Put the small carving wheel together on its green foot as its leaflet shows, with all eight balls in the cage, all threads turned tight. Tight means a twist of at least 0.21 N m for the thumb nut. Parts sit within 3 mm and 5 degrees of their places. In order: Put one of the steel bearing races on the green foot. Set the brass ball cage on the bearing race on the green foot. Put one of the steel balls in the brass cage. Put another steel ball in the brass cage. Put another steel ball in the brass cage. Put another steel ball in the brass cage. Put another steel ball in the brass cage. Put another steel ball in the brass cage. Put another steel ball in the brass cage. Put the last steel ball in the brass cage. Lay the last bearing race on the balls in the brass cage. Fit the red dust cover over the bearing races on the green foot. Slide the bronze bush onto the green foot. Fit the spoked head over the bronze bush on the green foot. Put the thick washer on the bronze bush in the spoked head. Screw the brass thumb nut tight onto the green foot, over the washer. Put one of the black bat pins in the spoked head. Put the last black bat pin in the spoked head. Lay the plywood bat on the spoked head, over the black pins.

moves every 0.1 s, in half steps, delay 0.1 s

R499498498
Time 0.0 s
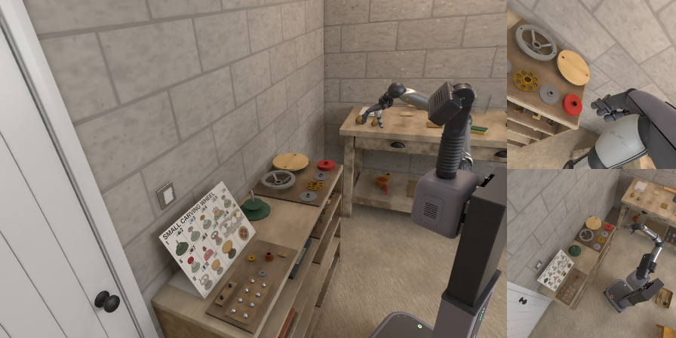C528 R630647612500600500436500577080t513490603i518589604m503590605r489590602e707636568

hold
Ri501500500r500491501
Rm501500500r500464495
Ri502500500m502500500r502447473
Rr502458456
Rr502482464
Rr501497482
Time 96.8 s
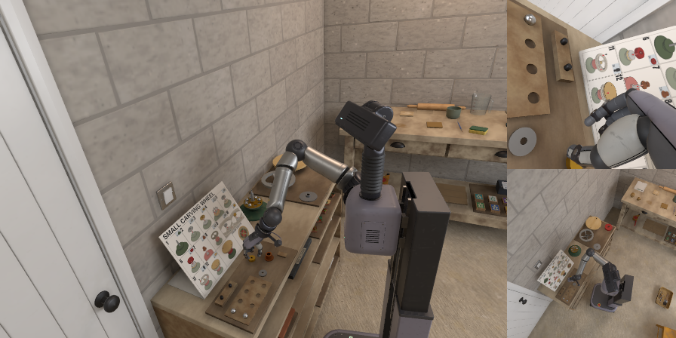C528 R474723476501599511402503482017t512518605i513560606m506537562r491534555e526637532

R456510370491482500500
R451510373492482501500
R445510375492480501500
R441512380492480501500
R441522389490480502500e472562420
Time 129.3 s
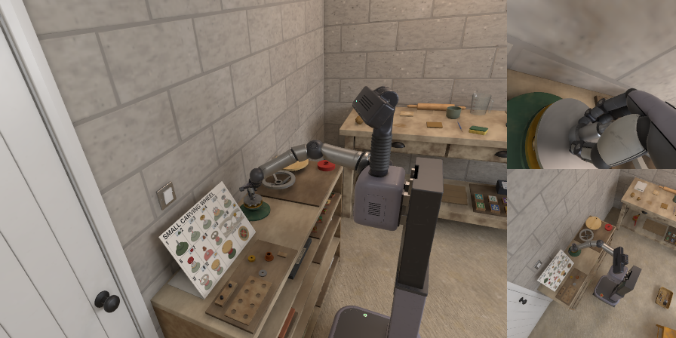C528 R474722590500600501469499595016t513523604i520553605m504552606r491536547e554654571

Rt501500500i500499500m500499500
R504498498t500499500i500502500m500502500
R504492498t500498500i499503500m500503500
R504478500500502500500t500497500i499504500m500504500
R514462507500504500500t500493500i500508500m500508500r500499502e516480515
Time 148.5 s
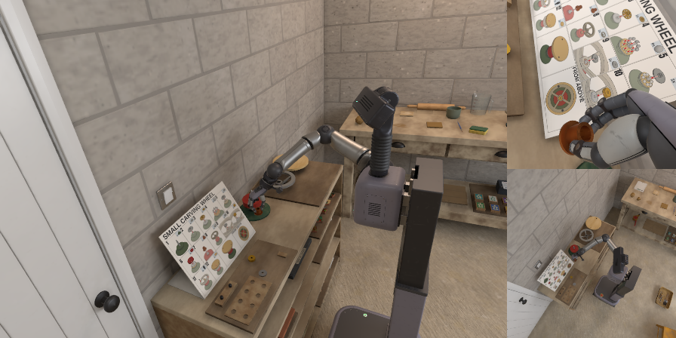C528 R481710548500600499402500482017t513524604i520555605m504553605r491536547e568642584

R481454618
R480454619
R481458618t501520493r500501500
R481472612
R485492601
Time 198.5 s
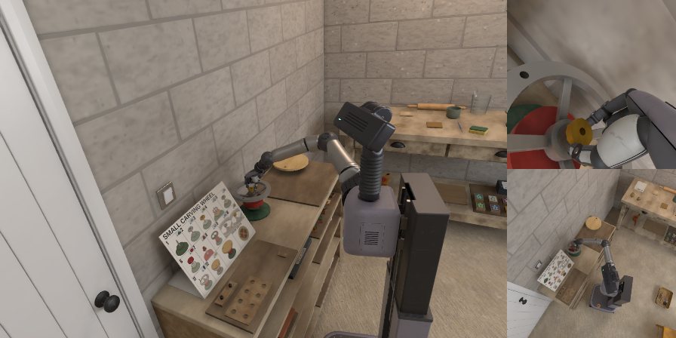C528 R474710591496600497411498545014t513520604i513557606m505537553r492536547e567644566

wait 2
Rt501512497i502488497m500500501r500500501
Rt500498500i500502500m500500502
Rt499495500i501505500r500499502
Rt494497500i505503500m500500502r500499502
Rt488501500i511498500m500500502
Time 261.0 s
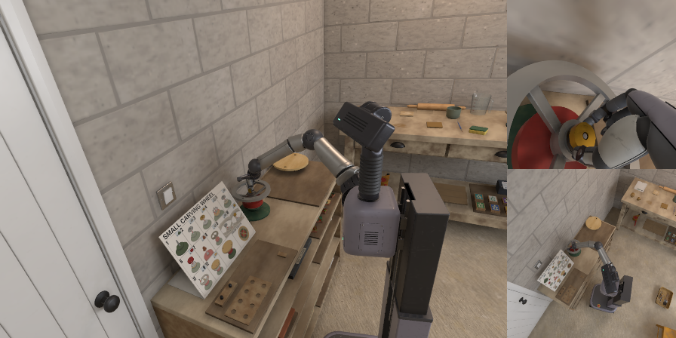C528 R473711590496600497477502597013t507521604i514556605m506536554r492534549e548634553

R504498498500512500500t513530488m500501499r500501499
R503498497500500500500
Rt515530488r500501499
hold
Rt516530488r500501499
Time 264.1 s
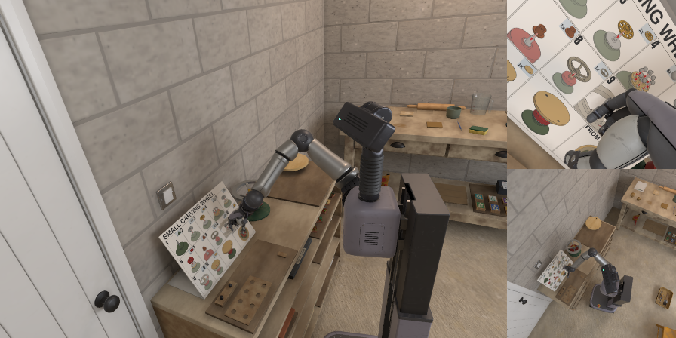C528 R458712504499600499411500546027t512512604i512567605m506537562r492534555e531625526

R478520369500466500500e457522438
R478518369502466499500e458526436
R478522369502464499500e459532435
R477528372501464502500e461538434
R480548388501462502500e463548442
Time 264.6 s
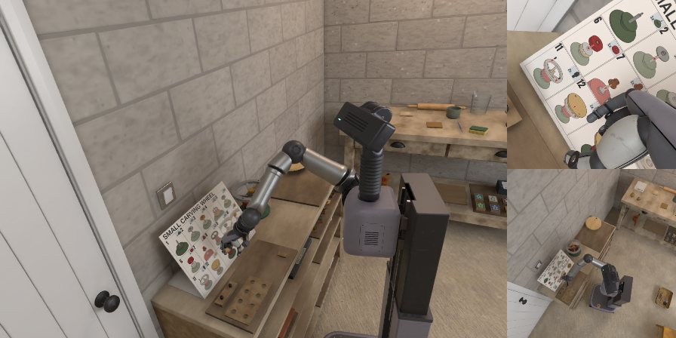C528 R454716478500600500403500523027t512512604i512567605m506537562r492534555e523629515

R484570413501462502500e464558455
R492576444500468500500
R497570475500478500500
R499544492
R502522499
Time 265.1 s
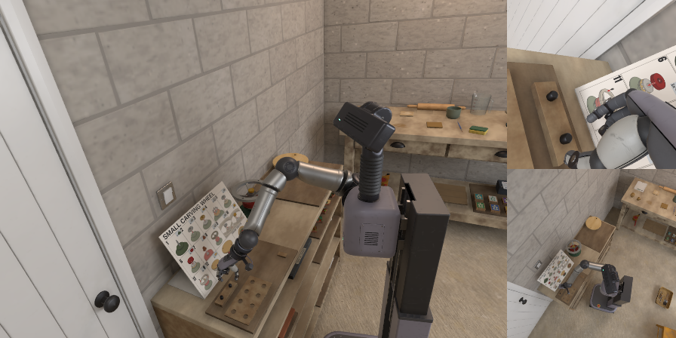C528 R451730461500600500400500498027t512512604i512567605m506537562r492534555e516641505

hold
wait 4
R500498500
hold
hold
hold
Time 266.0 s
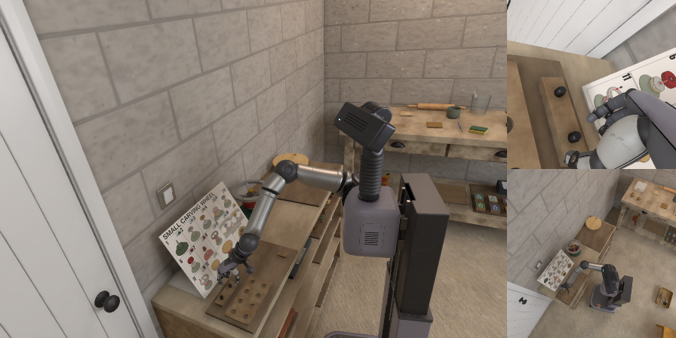C528 R451733461500600500400500496027t512512604i512567605m506537562r492534555e515642505

R503508501500498500500t501505501i500495500
R504516500
R504516500t500505500i500494500
Rt500505500i500494500
R502502499t500505500i500494500
Rt500504500i500494500
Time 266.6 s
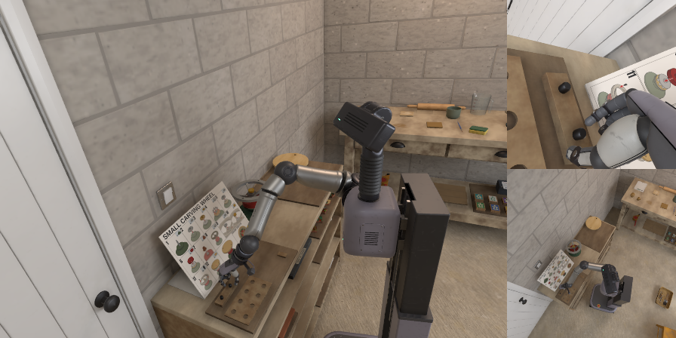C528 R451735461500600500400500496018t512518605i512560606m506537562r492534555e515644505

Rt500505500i500494500
Rt500505500i501494500
Rt500505500i501494500
Rt500505500i501494500
Rt500505500i501494500
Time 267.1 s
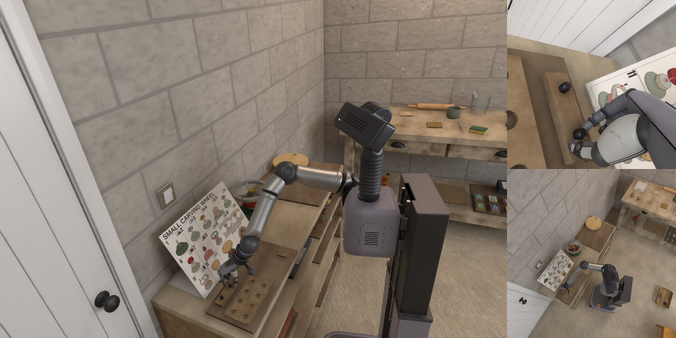C528 R451735461500600500400500496006t513525605i513551606m506537562r492534555e515644505

Rt500505500i500498500
Rt500504499i500494498
Rt501508497i502490496m500500498r500500498
Rt501507497i502490496m500500497
Rr500500497
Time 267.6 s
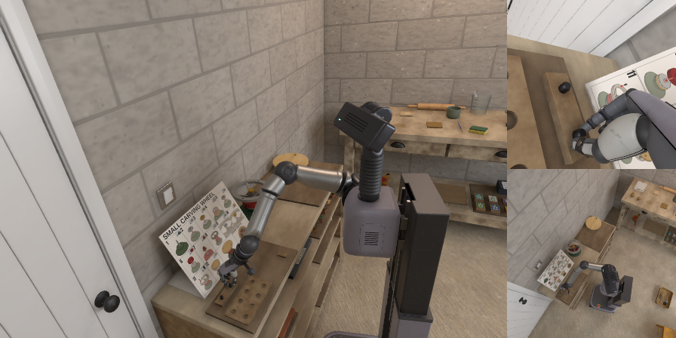C528 R451735461500600500400500496002t513528605i514548606m506537561r492534554e515644505

Ri501492497m500500497
Rr500500498
hold
Rm500500497r500500498
hold
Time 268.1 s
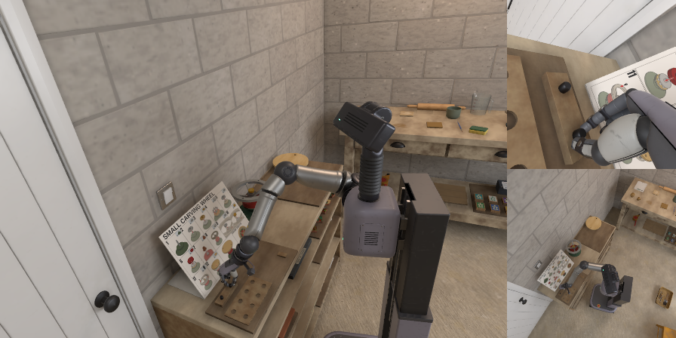C528 R451736461500600500400500496002t513528604i514548605m506537557r492534551e515644505

hold
R504498498m500501498r500501498
hold
hold
hold
R504490498
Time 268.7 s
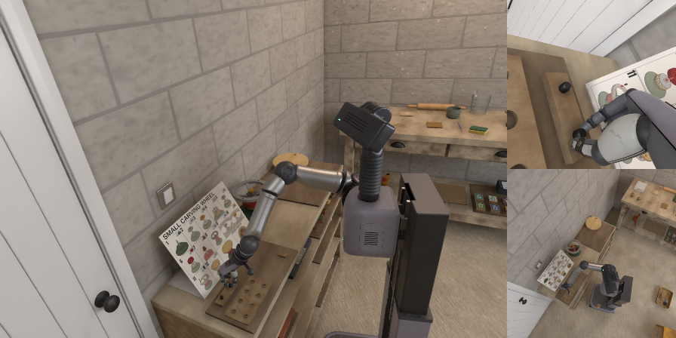C528 R451736461500600500400500496003t513528604i514548606m506538554r492535549e515644505

R504480498
R502468499
R502460504
R505446520
R509436544500502500500
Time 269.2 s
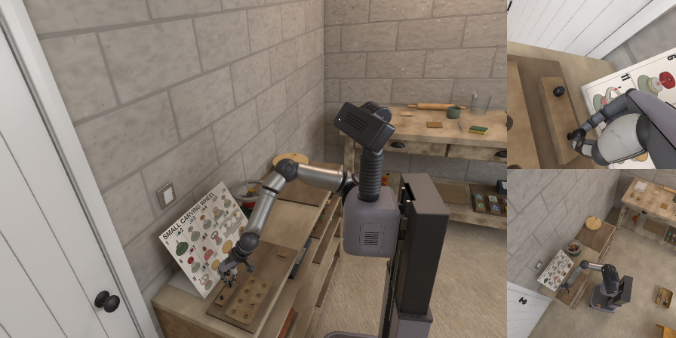C528 R451731461500600500400500496003t513528604i514548605m506538554r492535548e516641505

R511436578500504500500e534452566
R516448607500504500500e540458583
R517458624500504500500e548464590
R519462628500504500500e552468586
R519462628500504500500e556474584
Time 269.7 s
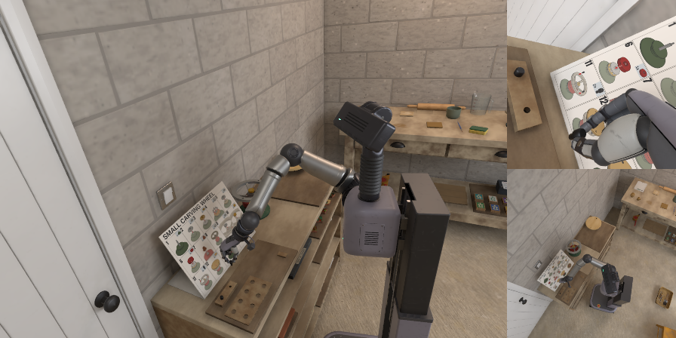C528 R453719479500600500400500498003t513527604i514548605m506538554r492535548e523631519

R519460628500506500500e561478580
R519460628e562486577
R519462628502504499500e565494576
R519462628502504499500
R519462628502504499500
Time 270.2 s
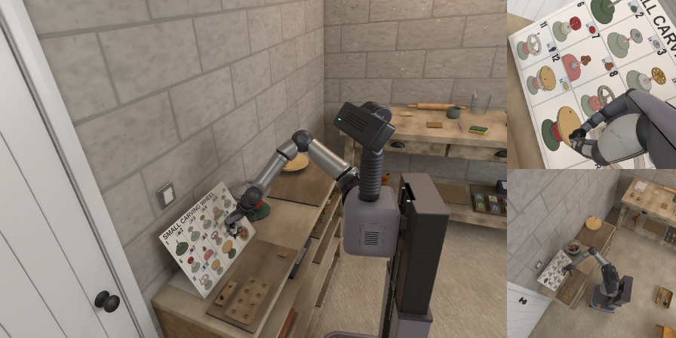C528 R457711508499600500400499501003t513527604i514548605m506538554r492535548e537627538

R519460628500504500500
R519460628500504500500e566528569
R519462628502506499500e562536564
R516462627
R516460627502504499500
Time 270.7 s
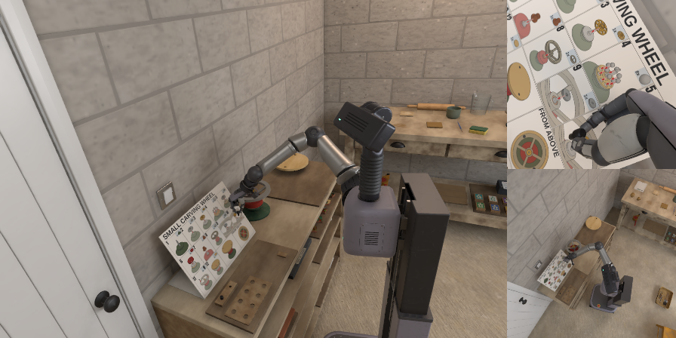C528 R460702537499600500400499505003t513527604i514548605m506538554r492535548e551631553

R517462624500504500500
R518476621500504500500
R516494612502504499500
R511520576502504499500
R505538540
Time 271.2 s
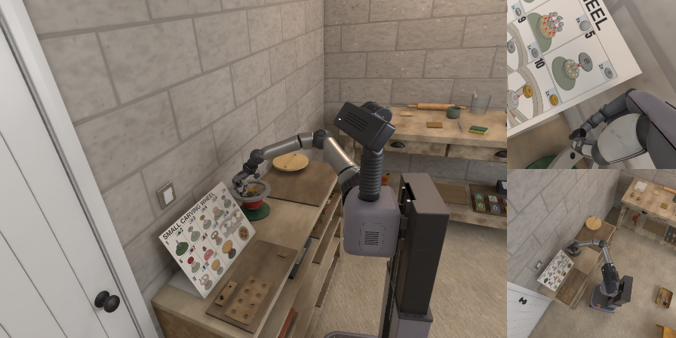C528 R463696565500600500400500508003t513527604i514548605m506538554r492535548e560639561

R502532510
hold
R501502497
hold
hold
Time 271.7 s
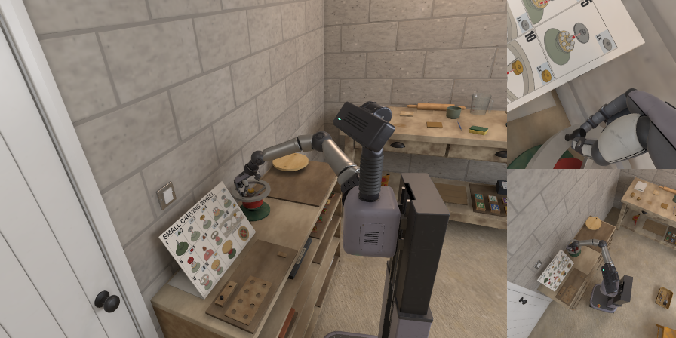C528 R464702570500600500400500509003t513527604i514548605m506538554r492535548e559641562

hold
hold
R498498496
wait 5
R499502498
R499506498
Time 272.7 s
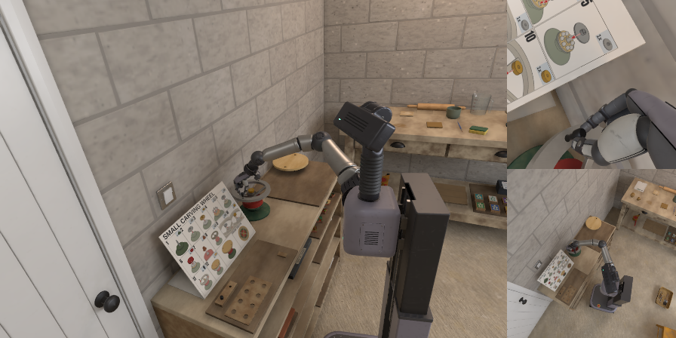C528 R463702570500600500400500509003t513527604i514548605m506538554r492535548e559641562

R499510498
R502512499
R502512499
R501512497
R501512497e500510504
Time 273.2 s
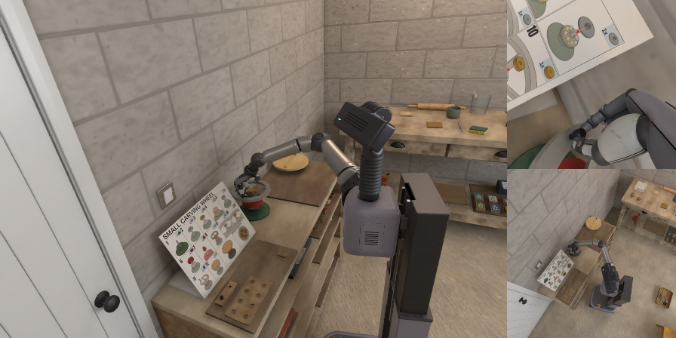C528 R463705570500600500400500509003t513527604i514548605m506538554r492535548e558642562

R501512497
R501508497
R501504497
hold
hold
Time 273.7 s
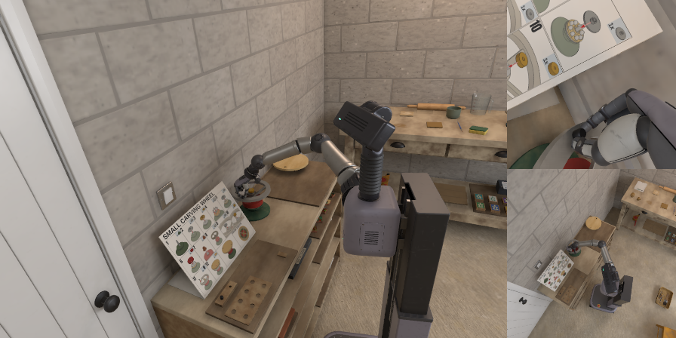C528 R463707570500600500400500509003t513527604i514548605m506538554r492535548e558643563

Rt502508498
Rt502507498i501493498
Rt501503499i501497499
R501500497t499500500i500501500
R501498497t499498500i500502500
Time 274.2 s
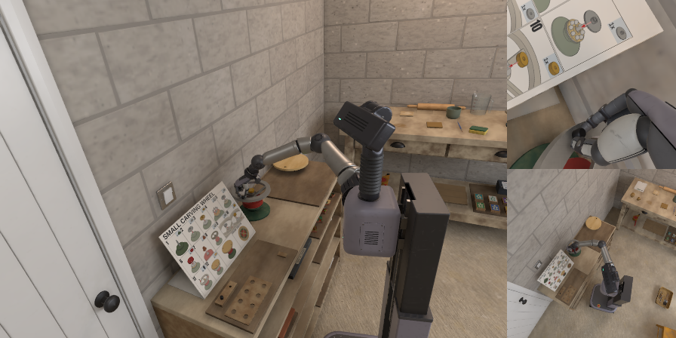C528 R463707570500600500400500509003t513527604i514549606m506538554r492535548e558643563

R501496497t499497500i499503500
R501484497500498500500t500496500i499503500
R501466497500494500500t500493500i499509500m500500502r500499502
R502448479500486500500t500495500r500499504
R503438453500478500500m500498504r500499505
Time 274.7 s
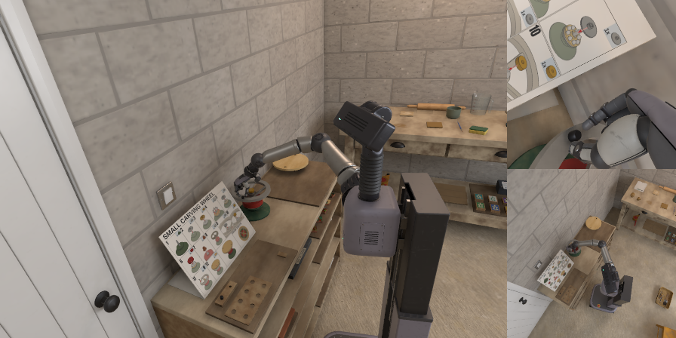C528 R463704570500600500400500507013t513521604i513556606m506538555r492534550e558643563

R503452420500472500500m500499503r500500504
R504480393500472500500m499500505r500500503
R503506376500474500500m499500504e494488492
R502520369500474500500
R501522368500474500500m500500502
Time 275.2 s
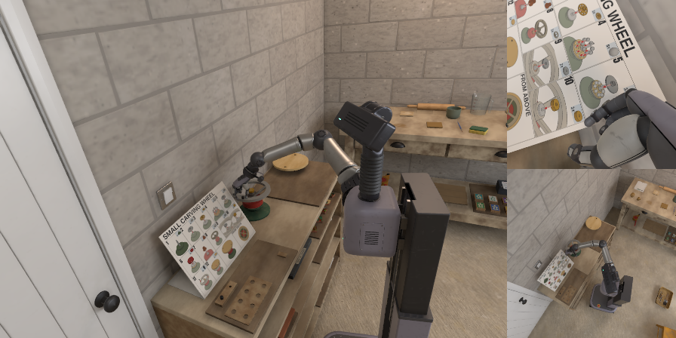C528 R464698550500600500401500487016t512519604i513560606m505536561r492534555e560639562

R498522369500474500500
R495522368500474500500
R491522370498474501500e449488470
R490524371497474499500e442492465
R486526372499474498500e437496458
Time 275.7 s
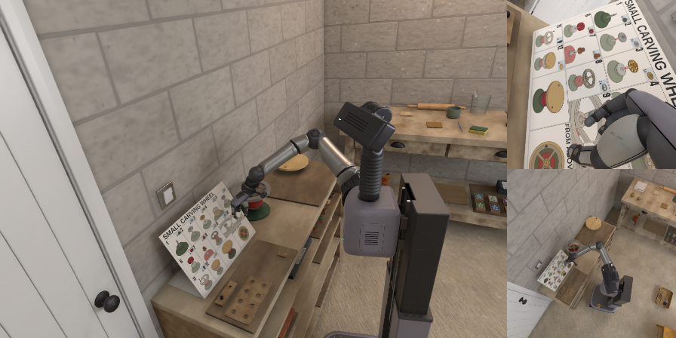C528 R463704519500600500406500466016t512519604i513560606m505537562r492534555e549634554

R481524370500474500500e431498450
R476524370500474500500
R474524371498474501500
R471524375498474501500
R470524375498474501500
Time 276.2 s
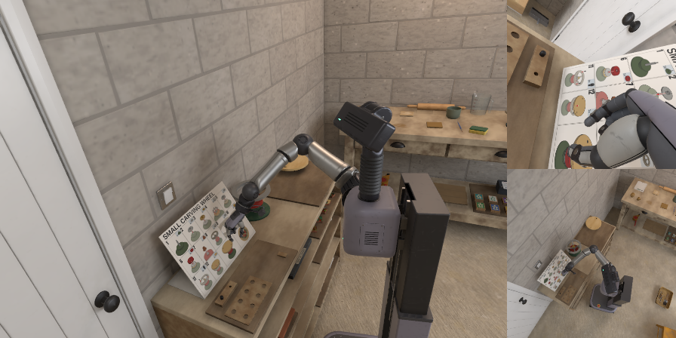C528 R459709493500600500414501449016t512519604i513560606m505537562r492534555e537634544

R465524375500474500500
R461526375501474502500
R459526376501474502500e436558426
R456526379499474503500
R455528382498474501500
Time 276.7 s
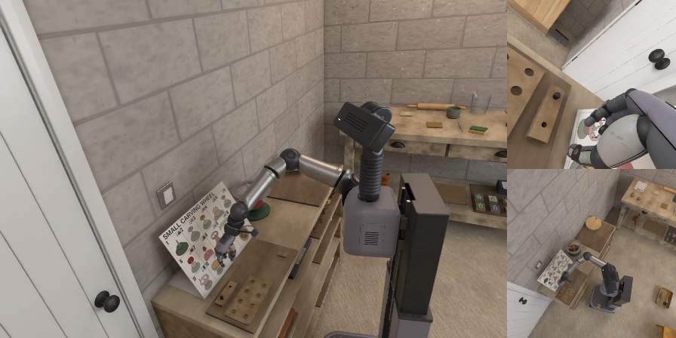C528 R450715463500600501427501432016t512519604i513560606m505537562r492534555e519645525

R458546398498474501500
R469570422498472501500
R481580454501476502500
R493574479501484502500
R499550494501492502500
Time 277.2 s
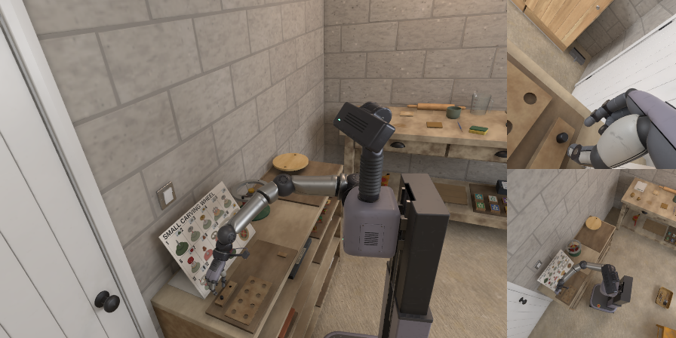C528 R443728448501600500440500420016t512519604i513560606m505537562r492534555e512661511

R502526499
hold
hold
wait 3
R503498501
hold
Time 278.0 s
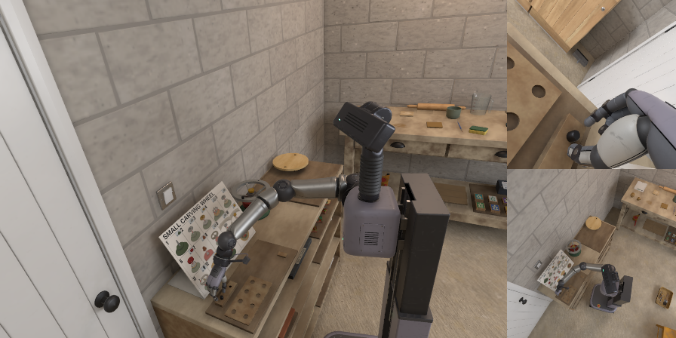C528 R443733447500600500442500418016t512519604i513560606m505537562r492534555e512666509

hold
hold
R504508500498498501500t500505500i500494500
R506516499
R506516499t500505500i500493500
Rt500504500i500493500
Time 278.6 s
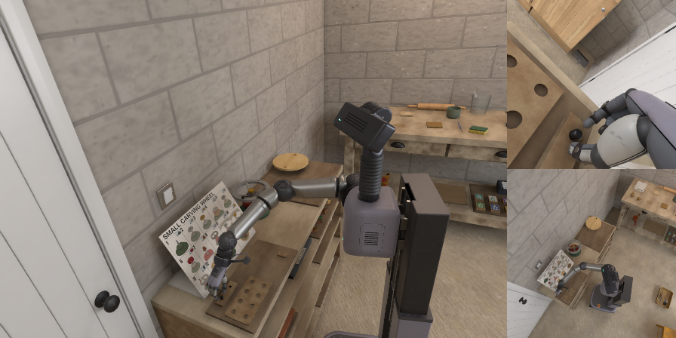C528 R444735448500600499443499418010t513523604i513555606m505537562r492534555e512667510

Rt500504500i501493500
Rt500504500i501493500
Rt500504500i500498499
R502500499t500501500i500497499
Rt500504498i501491497m500500499
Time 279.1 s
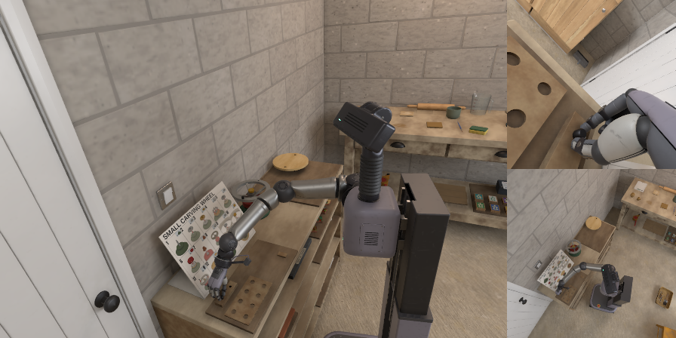C528 R444735448500600499443499418003t513527605i513550607m505537562r492534555e512667510

Rt501507498i502488497m500500497r500500498
hold
Rm500500497r500500497
Rm500500497
Rr500500498
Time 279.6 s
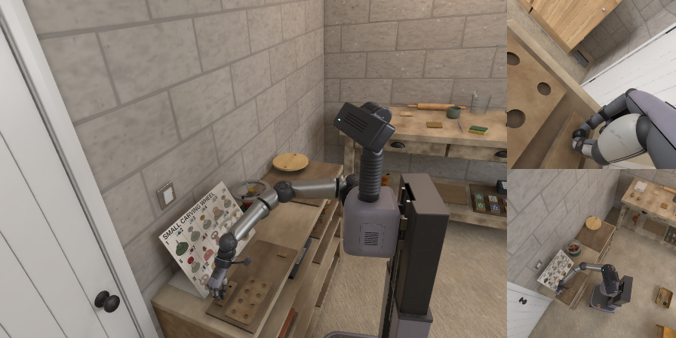C528 R444735447500600499443499418002t513528604i513548606m505537559r492534552e512667510

Rm500500497r500500498
R503498501
R503490501m500500498r500501498
R503480501
R503468501
R504460505500504500500t500505498i501493497
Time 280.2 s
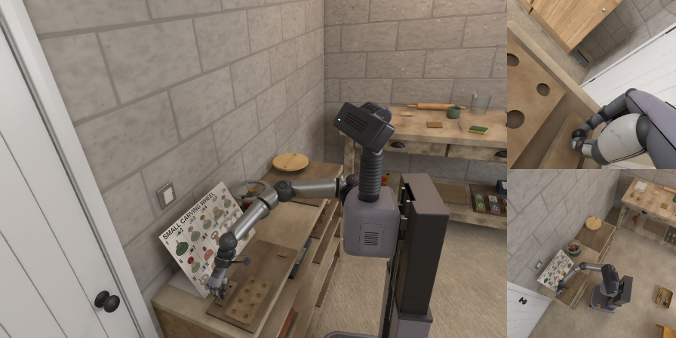C528 R444734448500600499443499418002t513527605i513548606m505537555r492535549e512666511

R507446521500510500500i501494498m500500501e507460530
R514438544500514500500r500500501
R522442578500518500500
R530454605500520500500m500500501
R534464623500522500500i501493498
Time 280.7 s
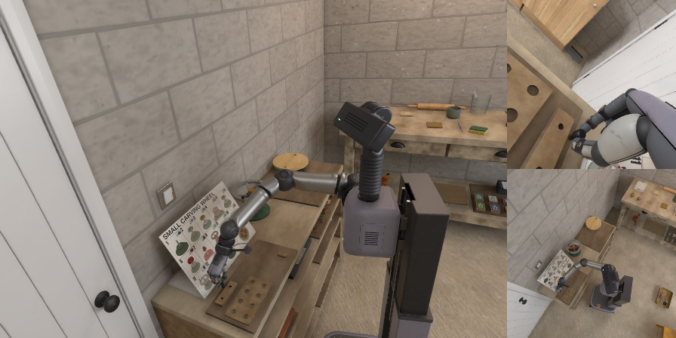C528 R446722457499600500436499424003t513527604i514548606m505537556r492535550e516654523

R536468627500522500500t501507499
R536470627499522498500t501507498i501492497m500500499e560464589
R535470625501522497500t501508498i501491497r500500499e565474585
R536470627501522497500m500500498
R534470627502520499500
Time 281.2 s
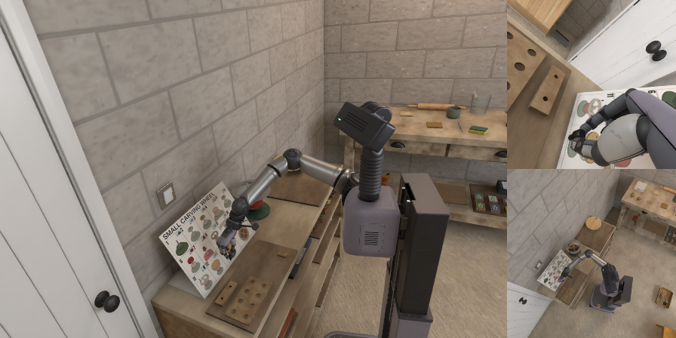C528 R453716486500600499423499436003t513527604i513547606m505537556r492535550e529645543

R536470627500520500500r500501499
R535470625500520500500t500506499i501493498
R535470625500522500500i501494498
R535470625502522499500m500500501r500500501e578508555
R535468625502522499500t501506498i501495498r500499501
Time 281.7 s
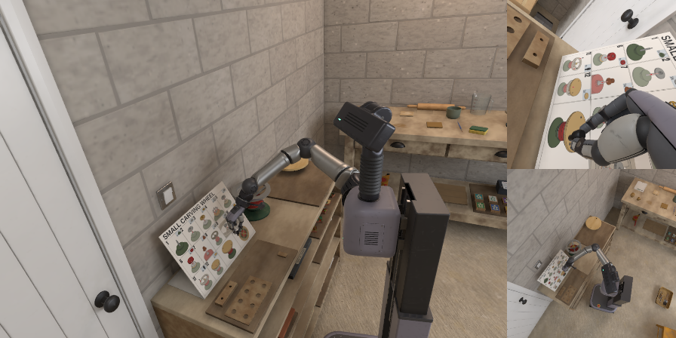C528 R460710512499600499415499447003t513526605i513547606m505537555r492536548e543643555

R533470626502522499500m500500502r500499502
R533470626500522500500
R533470626500520500500
R535468625500520500500
R535470625501522497500
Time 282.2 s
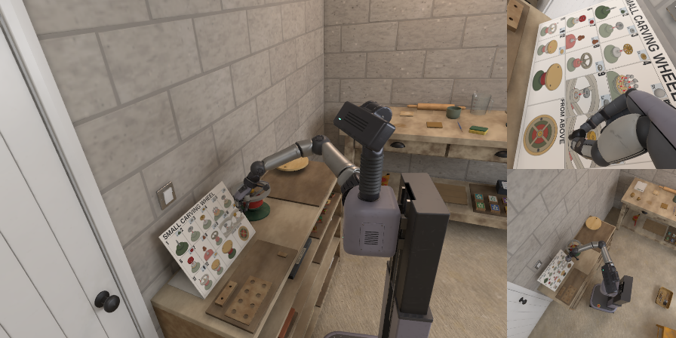C528 R466703540499600499407499462003t513527604i513548606m505537557r492535550e559646564

R533468626502522499500e547522516
R533470626502522499500
R533470626500522500500
R533468626500522500500
R533468626502522499500
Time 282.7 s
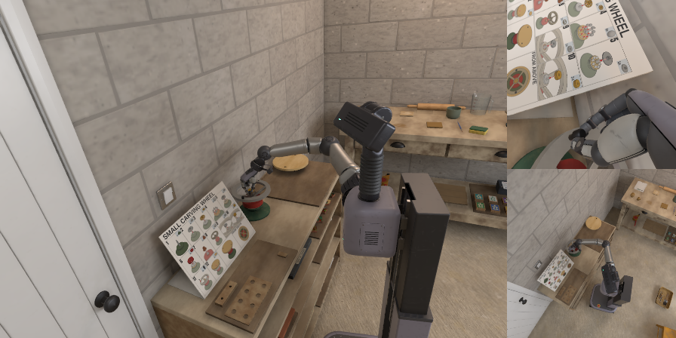C528 R473697569499600499402499478003t513527604i513548606m505537557r492535551e570650568

R535470625502522499500
R534472623502522499500
R531478622502522499500
R528506610502524499500t500507498i501493498
R524538590500524500500i501492498m500500499r500500499
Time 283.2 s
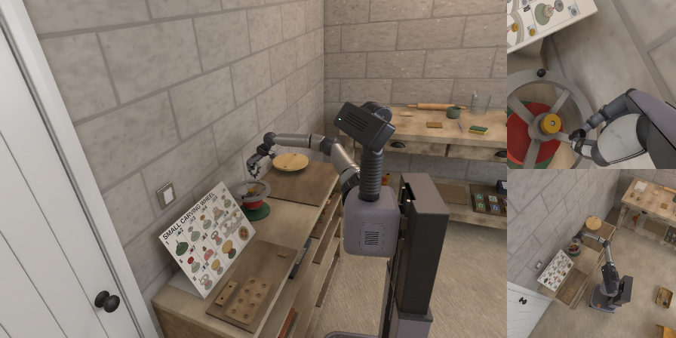C528 R481691600499600499400499497003t513527604i513548606m505537557r492535551e569651568

R517558556500520500500t500508498i501491498
R508558527502514499500m500500498r500501498
R503538507t500507498i501492497
Rt501505499i501494498
R500504496i501495498m500500501r500499501
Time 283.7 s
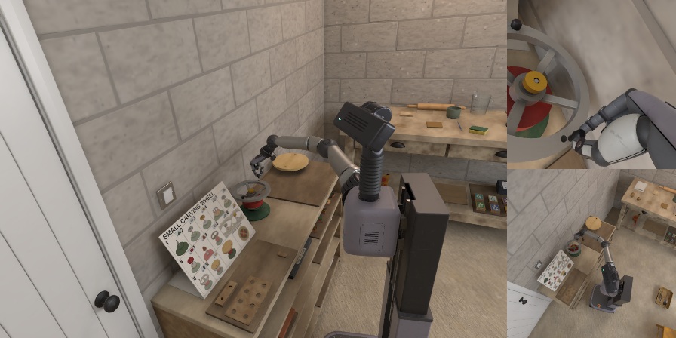C528 R483701610500600500400500508002t513527604i513548606m505537555r492536549e568654568

Rm500500502r500499502
hold
hold
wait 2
R500496496
hold
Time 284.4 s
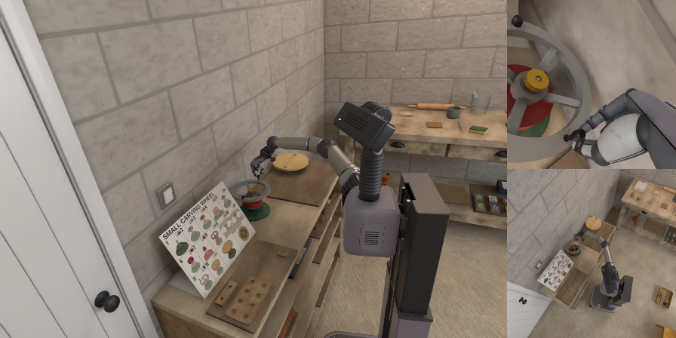C528 R483702610500600500400500509003t513527604i513548606m505537557r492535550e568654568

hold
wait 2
R501500497501500502500
R501502497
R501506497
R501510497
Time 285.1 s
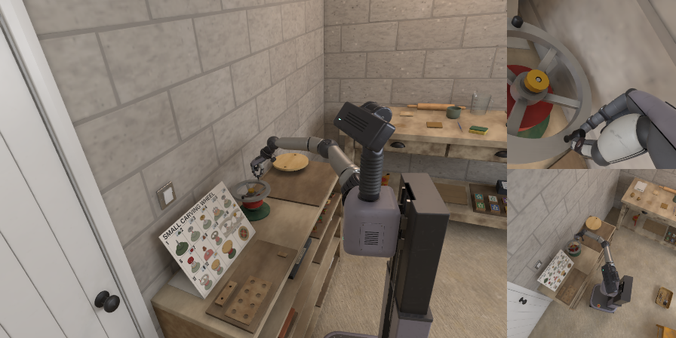C528 R483702610499600500400499509003t513527604i513548606m505537557r492535550e568654568

R501512497
R501512497
R501512497
R501512497
R501512497
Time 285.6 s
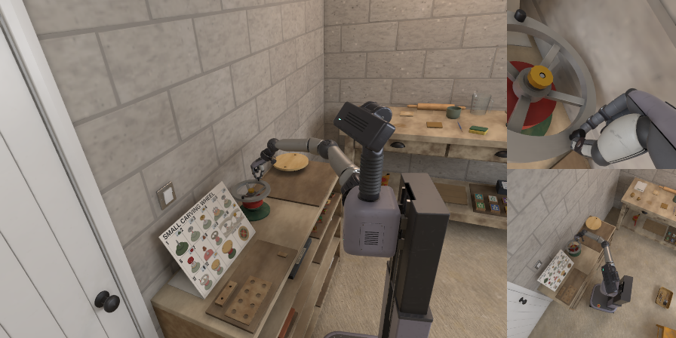C528 R483705610499600500400499508003t513527604i513548606m505537557r492535550e568655569

R501512497
hold
hold
hold
R499500498t500504499i501496499
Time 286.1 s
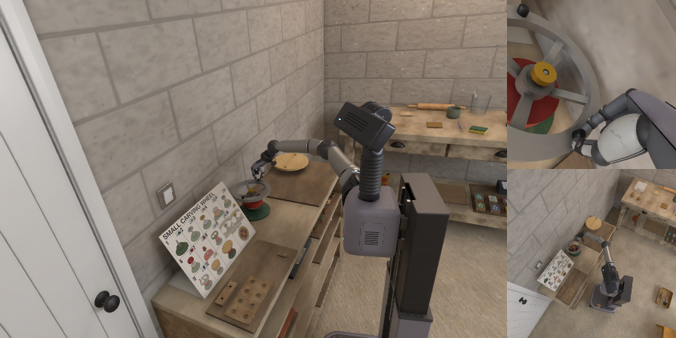C528 R483707610499600500400499508003t513527604i513548606m505537557r492535550e568655569

Rt500501500i500499500
R499498498t500499500i500501500
R500492496t500497500i499502500
R499474492t500496500i499504500
R496450486t500495500i499507500e504492500
